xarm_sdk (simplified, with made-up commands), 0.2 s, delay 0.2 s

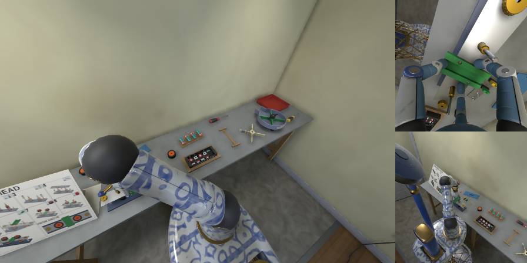R 402 306 89, -5 1 -100, 100 -3 -5, 59, tips 0 -38 147, 32 18 146, -32 19 146. Base. Camera 9 113 803, 59 -32 -74, -48 -88 0
arm.set_servo_cartesian([402.0, 306.4, 89.4, -177.0, -0.2, 88.0])
arm.set_gripper_position(353)
arm.move_thumb(0.0, -38.3, 146.8)
arm.move_index(32.3, 18.0, 146.3)
arm.move_middle(-32.3, 18.6, 146.1)
base.move(0.0, 0.0, 0.0)

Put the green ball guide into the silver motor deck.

arm.set_servo_cartesian([402.0, 306.6, 92.7, -176.9, -0.2, 88.0])
arm.set_gripper_position(399)
arm.move_thumb(0.0, -38.2, 146.5)
arm.move_index(36.0, 22.5, 147.3)
arm.move_middle(-35.8, 22.0, 147.1)
